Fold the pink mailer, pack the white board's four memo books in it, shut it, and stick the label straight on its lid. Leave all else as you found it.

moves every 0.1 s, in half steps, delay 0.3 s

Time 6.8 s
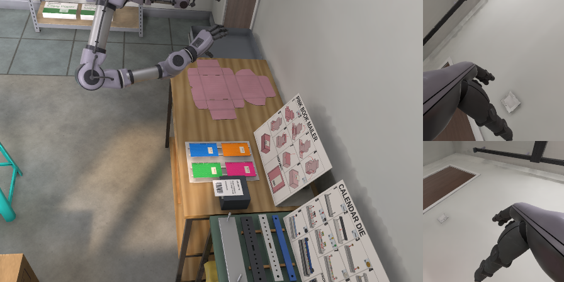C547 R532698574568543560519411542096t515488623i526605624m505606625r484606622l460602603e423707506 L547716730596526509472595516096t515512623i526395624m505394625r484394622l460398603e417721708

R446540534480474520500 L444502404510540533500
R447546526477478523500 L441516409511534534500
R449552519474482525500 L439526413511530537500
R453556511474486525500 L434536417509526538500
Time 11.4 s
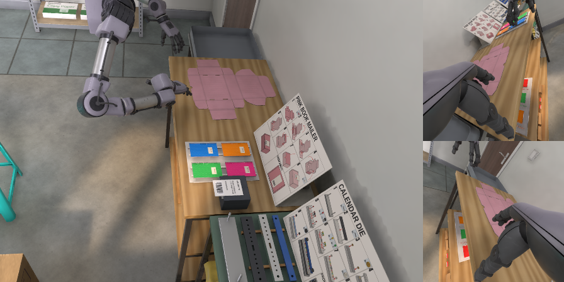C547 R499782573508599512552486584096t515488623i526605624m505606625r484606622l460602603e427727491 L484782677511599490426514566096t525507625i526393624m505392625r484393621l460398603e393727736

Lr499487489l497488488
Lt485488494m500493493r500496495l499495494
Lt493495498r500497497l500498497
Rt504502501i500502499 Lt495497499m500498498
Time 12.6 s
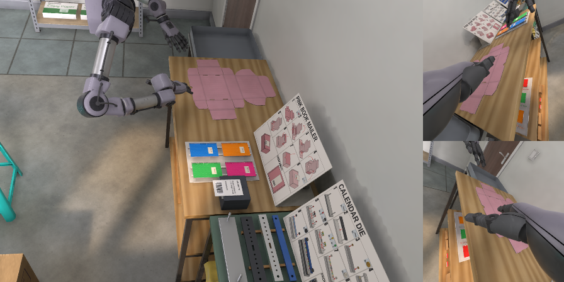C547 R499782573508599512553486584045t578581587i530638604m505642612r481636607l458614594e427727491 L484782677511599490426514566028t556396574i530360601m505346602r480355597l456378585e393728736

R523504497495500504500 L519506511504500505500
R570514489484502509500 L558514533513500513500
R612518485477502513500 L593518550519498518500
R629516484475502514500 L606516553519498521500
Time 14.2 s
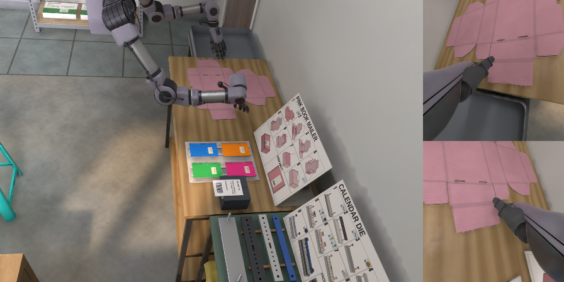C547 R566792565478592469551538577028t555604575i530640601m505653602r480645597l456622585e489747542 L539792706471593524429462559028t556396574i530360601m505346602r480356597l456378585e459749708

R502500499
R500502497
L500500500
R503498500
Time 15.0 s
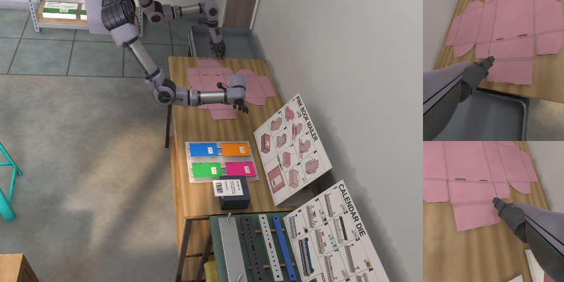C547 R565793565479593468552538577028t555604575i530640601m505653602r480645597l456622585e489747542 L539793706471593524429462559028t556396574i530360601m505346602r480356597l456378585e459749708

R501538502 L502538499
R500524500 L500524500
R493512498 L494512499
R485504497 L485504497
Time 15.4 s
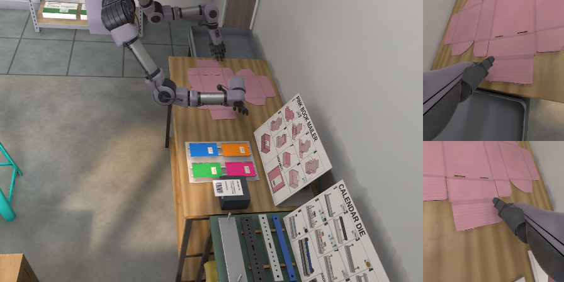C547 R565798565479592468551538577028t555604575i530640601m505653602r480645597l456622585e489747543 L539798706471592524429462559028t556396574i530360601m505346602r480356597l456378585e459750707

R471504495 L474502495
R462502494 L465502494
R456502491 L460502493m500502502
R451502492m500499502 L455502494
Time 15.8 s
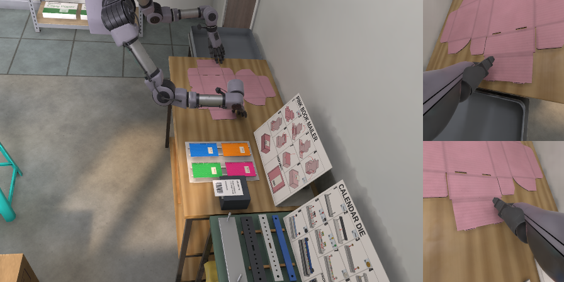C547 R563800564479593469552538577028t555604575i530640601m505654601r480645597l456622585e485749542 L537800706471593524429462559028t556396574i530360601m505346601r480356597l456378585e456751707

R444502490 L450502493
R439502489m500498503 L446502491m500502502
R436502489m500499501 L443502491
R433500488m500498502 L440500491m500502503
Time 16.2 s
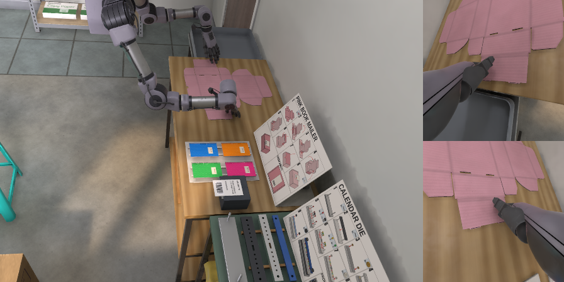C547 R554800563480593469552537577029t555604575i530640601m505655600r480645597l456622585e476753537 L528800704472593524429463559028t556396574i530360601m505346601r480356597l456378585e446754709

R430502488m500498502 L438500492m500502503
R427502487 L437502490
R427502487 L437502490
R427504487 L436502489
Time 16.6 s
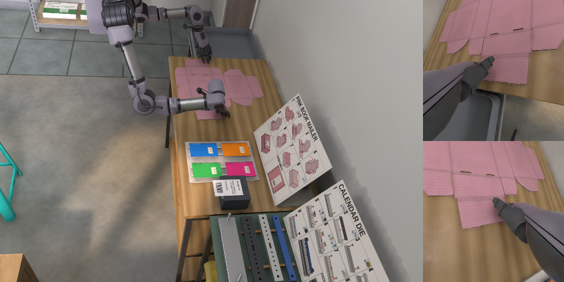C547 R540800560480593469552537577028t555604575i530640601m505653603r480645597l456622585e463755529 L516800702472593524429463559028t556396574i530360601m505347602r480356597l456378585e434754712

R433504488 L440502491
R435502487m500501498 L443502491
R442502489m500501498 L448502492m500501501
R447504490m500501497 L454502492
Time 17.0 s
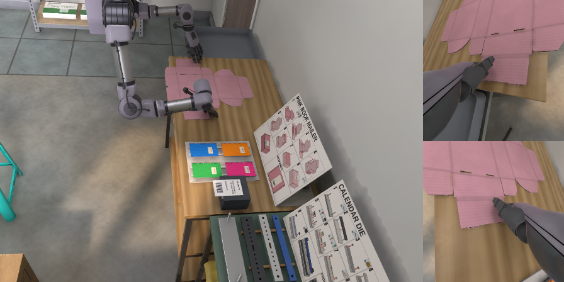C547 R527800558480593469552537577027t555604575i530640601m505652604r480645597l456622585e454754522 L504800700472593524428463559027t556396574i530360601m505347602r480356597l456378585e424753715

R456504491m500501496 L461502495
R467502493m500502495 L469502496
R482502496m500503494 L483500498m500502502
Rm500501496
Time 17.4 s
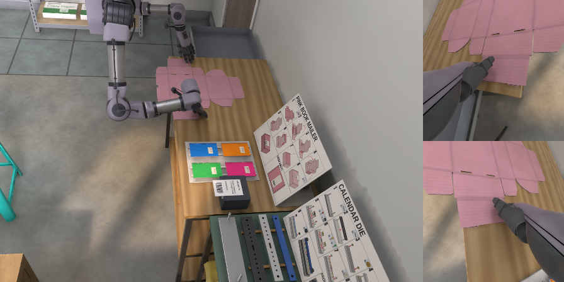C547 R514800556480593469552537577027t555604575i530640601m505652604r480645597l456622585e443751514 L493800698472593524428463559028t556396574i530360601m505346602r480356597l456378585e414750719

Rm500498502
Ri500503496m500498504
Rm500499504 L498502501
hold
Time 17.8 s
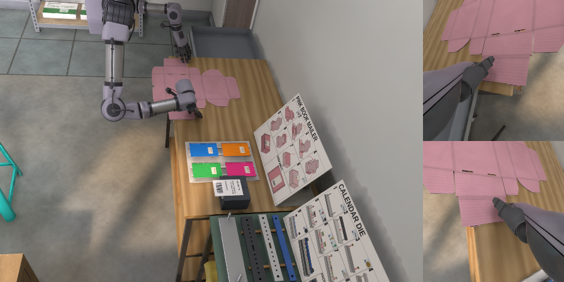C547 R509800555479593469552538577029t555604575i530640601m505655597r480645597l456622585e440749512 L489800697472593524429463559027t556396574i530360601m505347602r480356597l456378585e410749721

R497500500
Rm500499502
R497502500
Rm500498502
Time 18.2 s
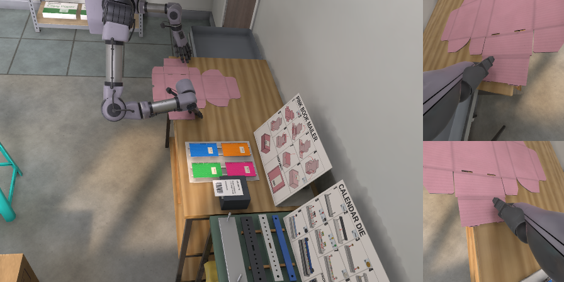C547 R510800555479593469552538577028t555604575i530640601m505654601r480645597l456622585e440749512 L489800697471593524429463559027t556396574i530360601m505347602r480356597l456378585e410749721

Rm500500501
Rm500499501
R503494500m500498502 L503492500
R512480503 L508478501
R518470504500500500500 L509470498m500500501
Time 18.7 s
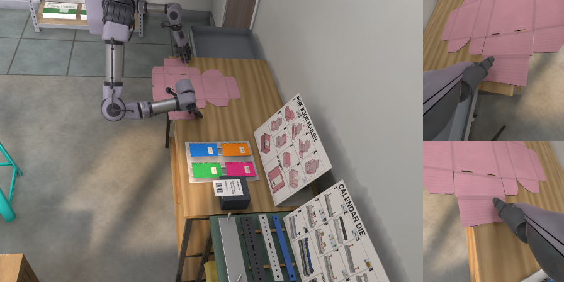C547 R509800555479593469552537577029t555604575i530640601m505655601r480645597l456622585e440749511 L489800698471593524429463559027t556396574i530360601m505347602r480356597l456378585e410749721

R515470503503500500500 L500472490m500499499
R508472501508502501500m500501499 L485480477499502498500
R504472499514506502500 L470484460495506496500m500498497
R503472498517508502500 L460486445494508495500i500497496m500497496
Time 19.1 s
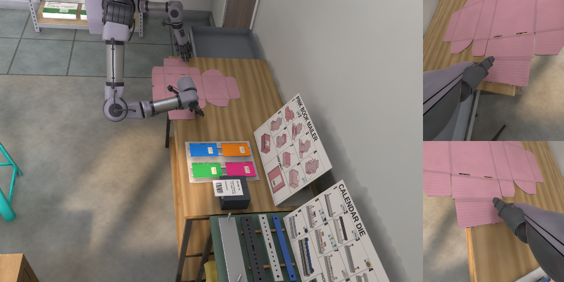C547 R512796556479593469552537577027t555604575i530640601m505652603r480645597l456622585e444748511 L490795697471593524429462559027t556396574i530360601m505347603r480356597l456378585e412748722

R502474499521508501500 L452490431494510495500m500497497
R500476500527508502500 L440494418492512493500m500497497
R497474500532510503500 L428498406491514492500
R497478500527508502500 L439498423492512493500m500498497
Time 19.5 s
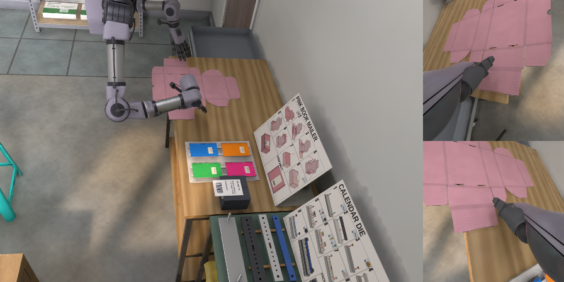C547 R513790556477595478554531578028t555604575i530640601m505653602r480645597l456622585e445744506 L484792689475594523430466563027t556396574i530360601m505348605r480356597l456378585e407748721

L472498463
R502498503
Lm500499498
hold
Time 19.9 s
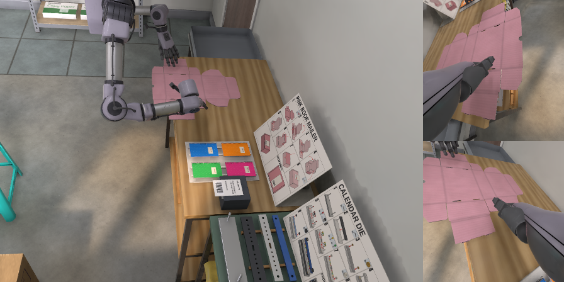C547 R512785557475597500559516580028t555604575i530640601m505653602r480645597l456622585e444736497 L471792671482596520435473571027t556396574i530360601m505347603r480356597l456378585e393751709

Lm500499498
L500500500m500497497
L499502498
L498502497
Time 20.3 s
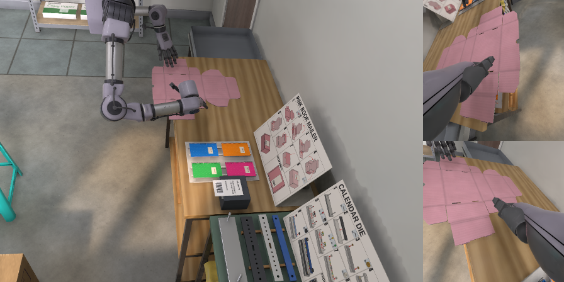C547 R513785557475597501559515579028t555604575i530640601m505653602r480645597l456622585e444736497 L471791670482596520435474571026t556396574i530360601m505349605r480356597l456378585e393751708

hold
Lm500498497
hold
hold
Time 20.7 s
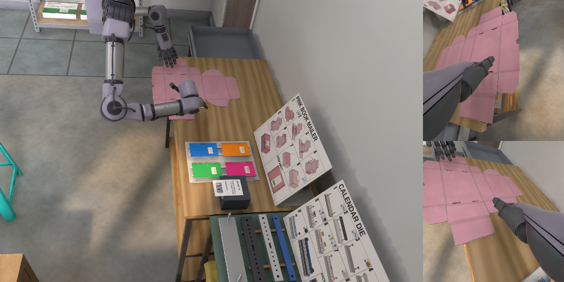C547 R513785557475597501559515579028t555604575i530640601m505653602r480645597l456622585e444736497 L470792670482596519435474571027t556396574i530360601m505347603r480356597l456378585e392751707

Rt511492504i500498502m500493507r500498502 Lm500499498
Rt523467520i498487512m500455524r502479516l502492508 Lm500498497
Rt514438538i497475518m500409508r507428519l509459519
Rt479416544i497474516m500407468r508403483l516425500 Lm500497496
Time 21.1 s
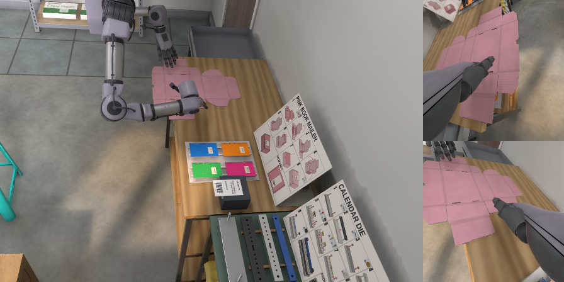C547 R513785557475597501559515580028t555604575i530640601m505653602r480645597l456622585e444736497 L470792670482596519435474571027t556396574i530360601m505348604r480356597l456378585e392751707

Rt441417529i498479511m500444449r506428453l514431469
Rt451447511r502471456l507462460
Rt469474498
Rt488490497r500499493l500499493
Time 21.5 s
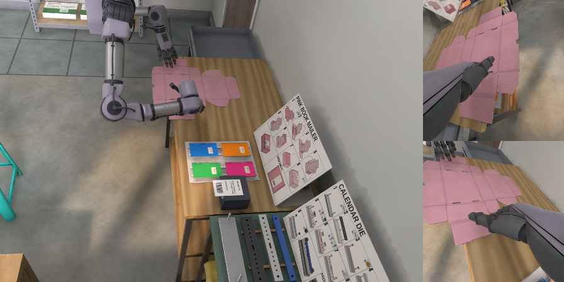C547 R513785557475597501559515580030t571543613i527616620m505560609r487568614l466575603e444736497 L470792670482596520435474571026t556396574i530360601m505349605r480356597l456378585e392751707

R506500501504504502500t494498499i500498500r500500495l500500495 L498502494
R542496506518516514500t497501500i500497501r500501497 L486512468498504497500
R578490510534528524500t499504501i500497501 L474522439492510493500
R591488516542530528500i500496501 L471524429491512492500
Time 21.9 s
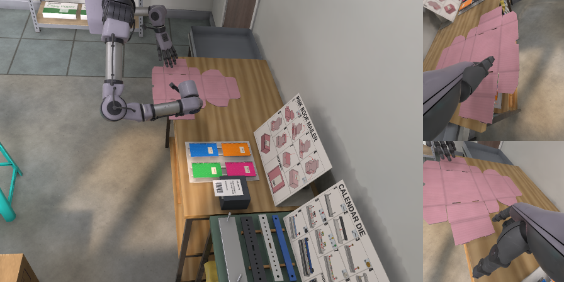C547 R513785557475597501559515579070t517489623i526605625m505544575r489539568l473537563e444736497 L470792670482596520435473571026t556396574i530360601m505349605r480356597l456378585e392751706

R590492519542530528500t500504500i500498500 L471524429492510493500
R583496522541530524500t500504501i500496500 L473524438492508496500
R577498525537530519500t500506501i500496501m500500499 L477522447492508496500
R572502525533528517500t500516502i499485502m500500497r500500498l500501498 L482520461495506496500
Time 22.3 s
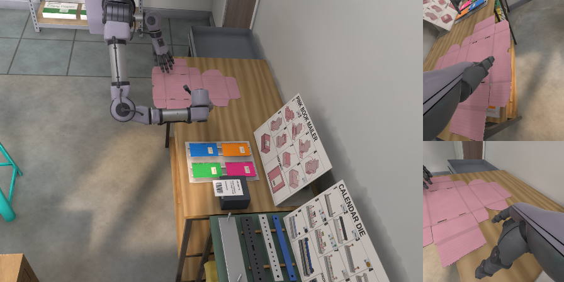C547 R528782561461587531572507569064t515492624i525600626m505544575r489540566l473537560e457746510 L465796657488598516439480577026t556396574i530360601m505349606r480356597l456378585e381752684

R564502524531526514500t500502500i500499500m500499500r500499500l500501500 L489518473498504497500
R551502521524522509500t500500499i500502499m500500501r500500501 L495514484
R540504520518520507500i501504498r500500501l500500501 L497512492
R532504519515518506500t500501499i500499499 L499510496
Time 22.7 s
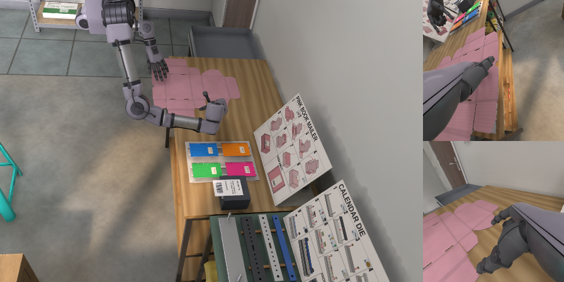C547 R545781568458567562584502554048t515504626i524589628m505544573r489540565l473538559e467750521 L461801646491599513443485580026t556396574i530360601m505349606r480356597l456378585e375749668

R530504520512516506500t500503500i500497500 L499510496
R537506525512520506500t500504500i500495500 L498512494
R548508534512524506500t500505500 L498514494
R559514541512528509500i500496500 L499516496m500497497
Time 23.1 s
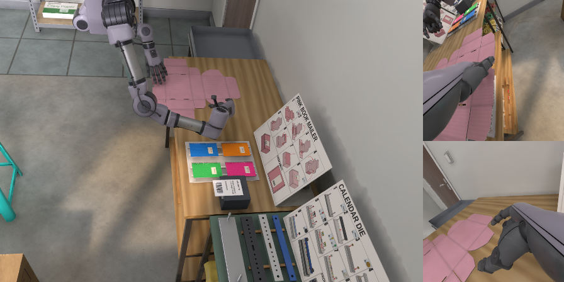C547 R553781573465554576591501542051t515502624i525593626m505544574r489540566l473538560e471751527 L461804645492599512443485581026t556396574i530360601m505349606r480356597l456378585e374749665

R567520545512528509500t500504500i500495500 L499516496
R571524544510526507500t500504500 L499516496m500498497
R573524543509526508500i500496500 L499516498m500499497
R568524539507526510500t500503500i500495500 L500516500m500498497
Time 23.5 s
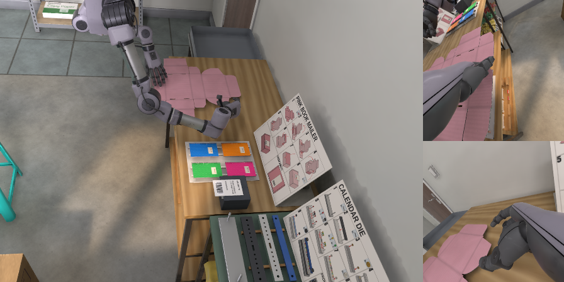C547 R565783581476545586597503525044t515507624i524587626m505544574r489540566l473538560e476753536 L460807643492599512443485581027t556396574i530360601m505347603r480356597l456378585e374748663

R562526535506522508500i500495500 L499514498m500500499
R547522529504516505500t500502500i500495500 L499508498r500501501
R534514524502512503500t500503500i500495500 Lm500502502
R519510521501508502500i500495500 Lm500501502r500501502
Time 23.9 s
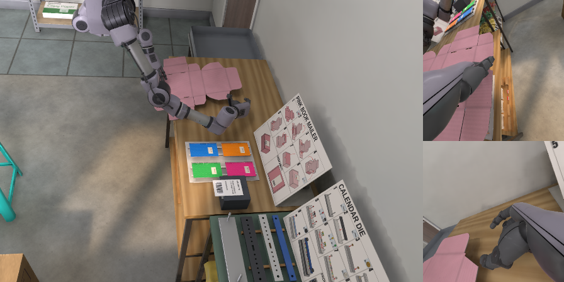C547 R579787589489538592599508509038t515511624i524582626m505544574r489540566l473538560e484751544 L460810643492599512443485581028t556396574i530360601m505345600r480355597l456378585e374748662

R509506521500506500500t500504500i500495500 Lr500501502
R501502524t500504500i500496500 Lr500501501
R495500529t500505500i500496500
R490500533t500504500i500496500
